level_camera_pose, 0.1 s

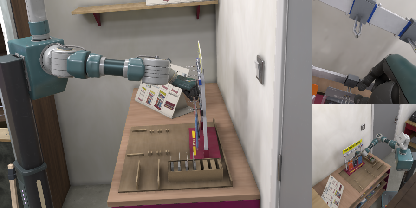R 127 641 1695, 27 95 17, 93 -21 -29, 0, tips 16 36 124, 17 58 126, 7 43 72, -10 41 63, -22 40 56. Base. Camera 903, -3 36 93, 100 8 0
R532660674527595517593479471000t500500500i500500500m500500500r500500500l500500500 B500500500

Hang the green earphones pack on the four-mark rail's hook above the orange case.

R528657673527595517593479471004t499497500i499502499m500500502r500500502l500500502
